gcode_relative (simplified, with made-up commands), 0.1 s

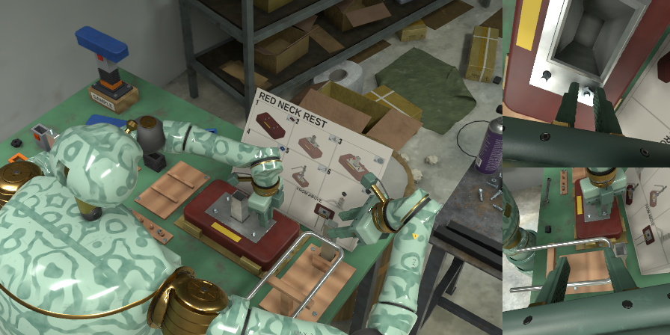R 470 -295 261, -7 74 -67, 100 9 -1, 47. L 513 -62 69, 0 -1 -100, 99 17 0, 21. Base. Camera -290 -664 1298, 54 44 -72, 61 -79 -2

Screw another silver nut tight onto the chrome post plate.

T2 G91 G1 X0.0 Y0.0 Z0.0 A0.2 B-0.1 C0.1 S20.8
